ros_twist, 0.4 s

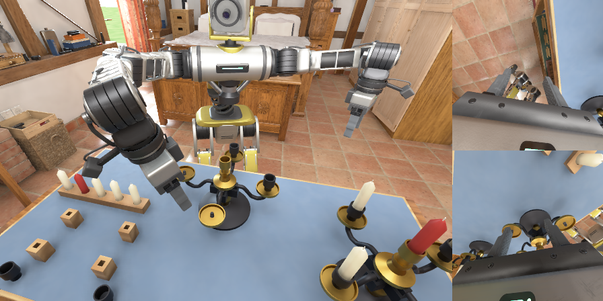R 583 -180 171, -13 25 -96, -88 -47 -1, 67. L 371 341 166, 0 0 -100, 66 -75 0, 67. Base. Camera 889 -120 488, -80 10 -59, 12 99 1

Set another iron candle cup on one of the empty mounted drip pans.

right_twist: {linear: {x: -0.048, y: -0.165, z: -0.040}, angular: {x: -0.19, y: -0.21, z: 1.68}}
right_gripper: {position: 0.067}
left_twist: {linear: {x: 0.000, y: 0.000, z: 0.000}, angular: {x: 0.00, y: 0.00, z: 0.00}}
left_gripper: {position: 0.067}
cmd_vel: {linear: {x: 0.000, y: 0.000}, angular: {z: 0.000}}
